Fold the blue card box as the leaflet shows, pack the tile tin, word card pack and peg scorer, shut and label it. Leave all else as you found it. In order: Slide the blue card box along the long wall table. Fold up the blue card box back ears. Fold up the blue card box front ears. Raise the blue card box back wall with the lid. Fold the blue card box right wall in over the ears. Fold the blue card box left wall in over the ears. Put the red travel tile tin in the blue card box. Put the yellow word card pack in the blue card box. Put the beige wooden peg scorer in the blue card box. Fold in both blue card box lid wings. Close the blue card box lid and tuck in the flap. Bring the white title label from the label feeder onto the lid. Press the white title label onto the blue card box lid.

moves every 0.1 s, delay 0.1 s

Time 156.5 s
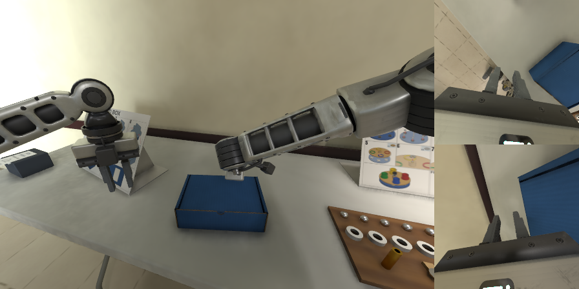C525 R523572365523556579491582444028e568506296 L443567328500600499590500543028e394534282

R545494486515519493500e506507503
R546495486515519492500
R546494487515519492500 L500500500
R545494487515519493500
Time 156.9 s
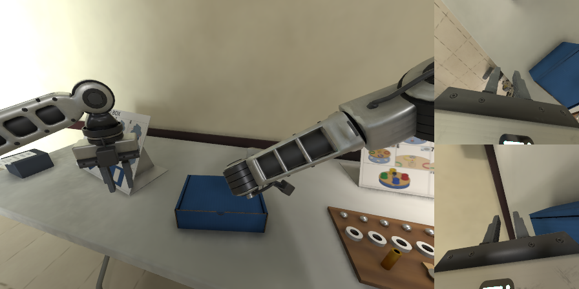C525 R546570359554531578488595471028e571508297 L443567328500600500590500543028e394535282

R544494486514519493500
R540495487513517493500
R532496490511514494500e496503502
R517498495e494498500
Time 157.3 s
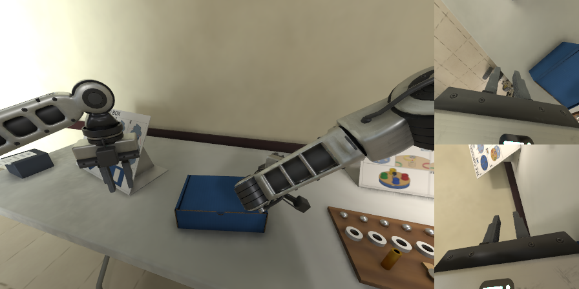C525 R562568354573512568492599491028e571511298 L443567328500600500591500543028e394535282

R504499498
R501500499500501500500
R500500500
hold
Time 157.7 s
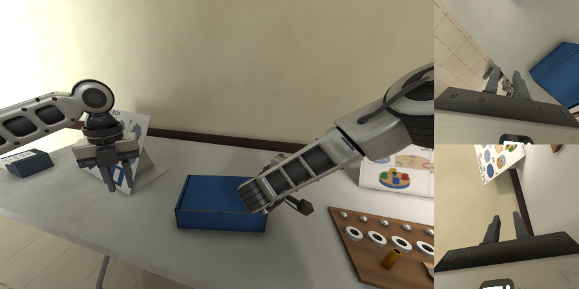C525 R565567353576509565493600494028e570510298 L443567328500600500590500543028e394535282

hold
hold
B500500503
B500500510
B500500519
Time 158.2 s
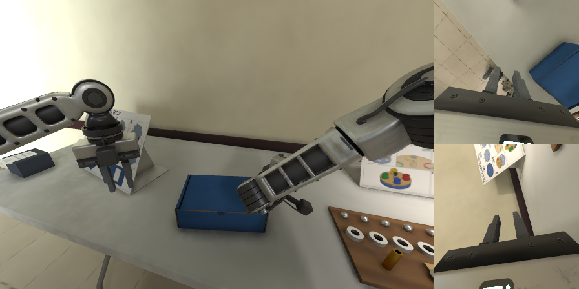C525 R564567353576509565493600494028e570511298 L443567328500600500591500543028e394535282

B500500527
R499500501 L499500500 B500500536
B500500544
B500500551
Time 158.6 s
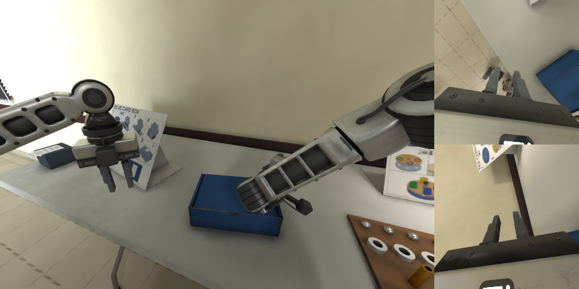C525 R564567353576509565493600494028e571511297 L443567328500600500591500543028e395535283

L499500499 B500500557
R499500500500499500500 B500500563
B500500568
B500500573
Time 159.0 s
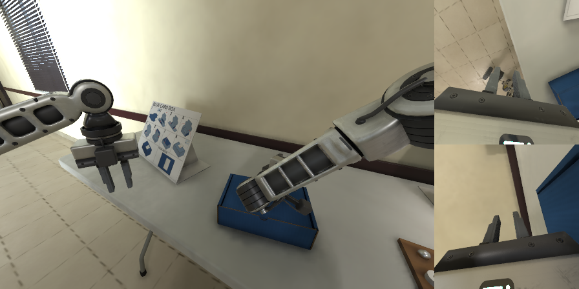C525 R564567353575509565493600494028e572511296 L443567328500600500590500543028e395535284

B500500577
B500500579
B500500580
B500500580
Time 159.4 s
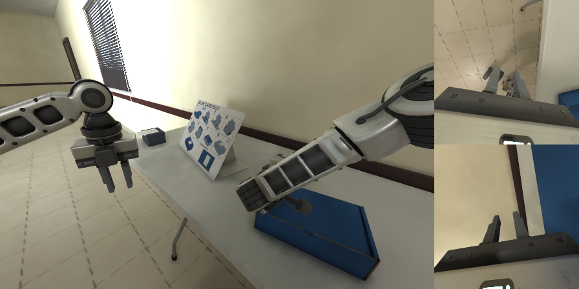C525 R564567353575509565493600494028e572511296 L443567328500600500591500543028e395535285

B500500580
B500500578
B500500576
B500500573
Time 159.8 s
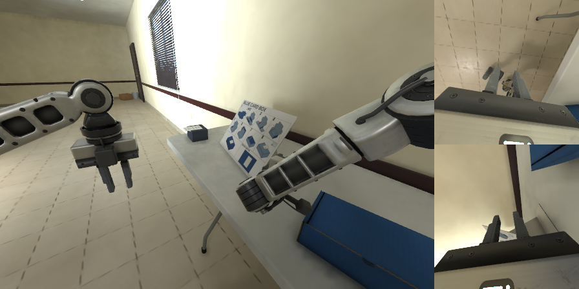C525 R564567353575509565493600494028e572511296 L443567328500600500591500543028e395535284

B500500568
B500500563
B500500557
B500500550
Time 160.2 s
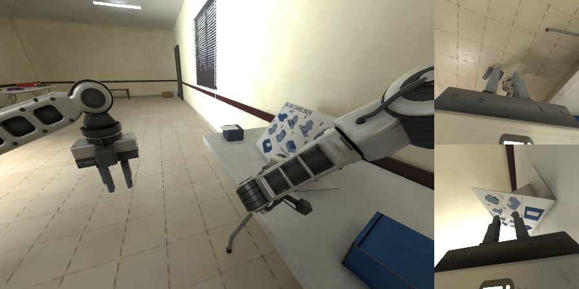C525 R564567353575509565493600494028e569511298 L443567328500600500591500543028e393535281

R501500500 B500500543
B500500536
L501500501 B500500527
B500500518
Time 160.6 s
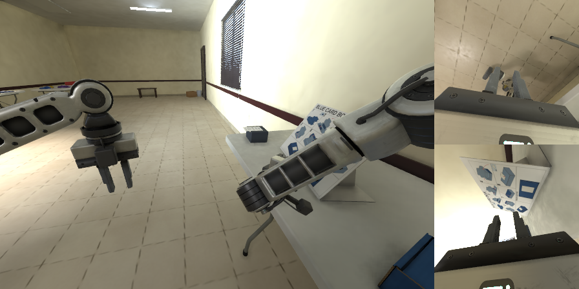C525 R564567353575509565493600494028e570511298 L443567328500600500591500543028e394535281

R501500500 B500500510
R502500499 L501500500 B502500503
R501500499 B510500501
R500500500500501500500 B521500503
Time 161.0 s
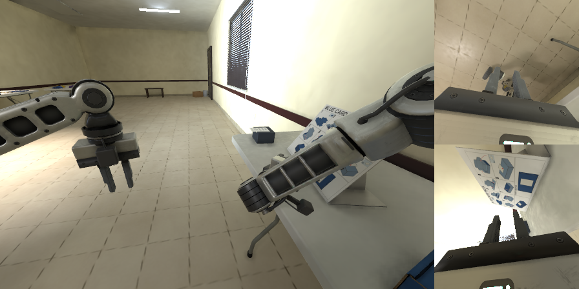C525 R565567353575509565493600494028e570510298 L443567329500600500591500543028e394535282

B533500505
B543500506
B551501507
B557501509
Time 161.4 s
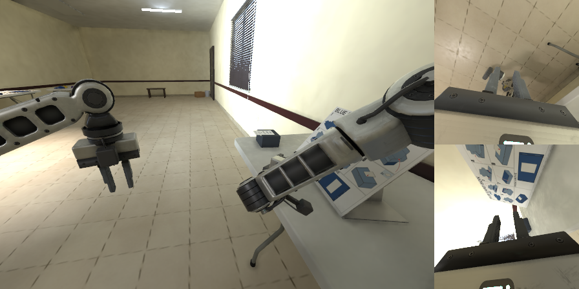C525 R564567353576509565493600494028e570511295 L443567328500600500591500543028e394535279

B561501510
B564500510
B566500510
B565500510
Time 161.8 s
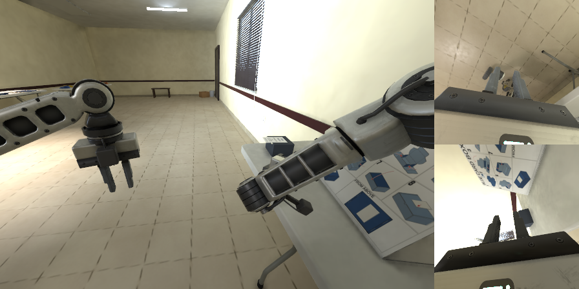C525 R564567353576509565493600494028e570511294 L443567328500600500591500543028e394535278

B561501509
B556501508
B550501507
B542500507
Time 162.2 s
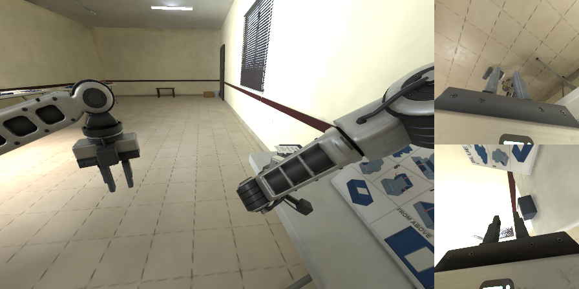C525 R564567353576509565493600494028e570510298 L443567328500600500591500543028e394535281

B532500505
B522500503
B511500502
hold
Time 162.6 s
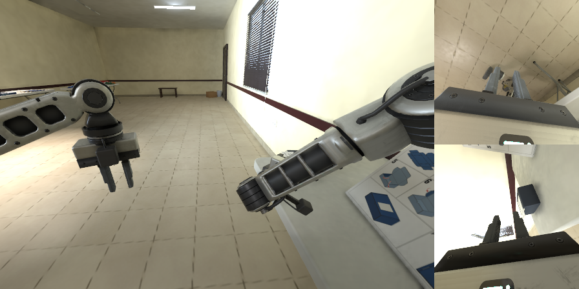C525 R564567353576509565493600494028e570510297 L443567328500600500591500543028e394535281

hold
R500500500
hold
hold
R500500502
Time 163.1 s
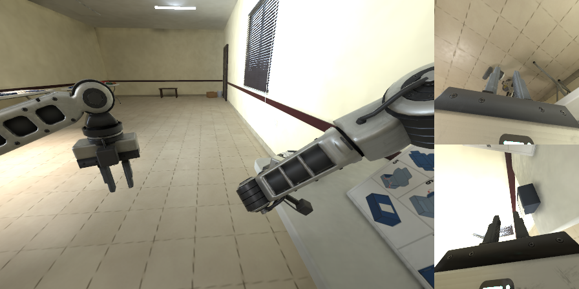C525 R564567353576509565493600494028e570511298 L444567328500600500591500543028e394535282

R502503514
R504507528
R505510537500499500500
R505511543500498500500e498522508
